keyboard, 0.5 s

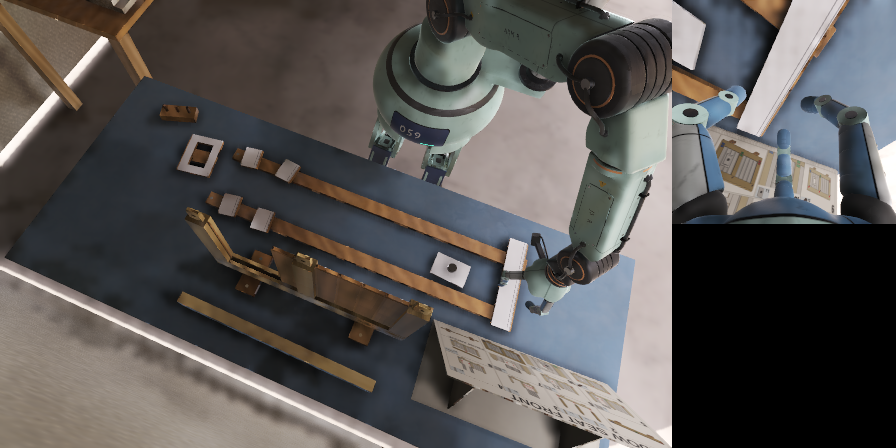R 478 956 231, 1 100 0, 93 -1 -36, 62, tips 0 -56 147, 26 15 147, -26 15 146. Base. Camera 1026, 3 92 38, 100 -3 0

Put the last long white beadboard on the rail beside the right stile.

> a3 f31 s1 k1
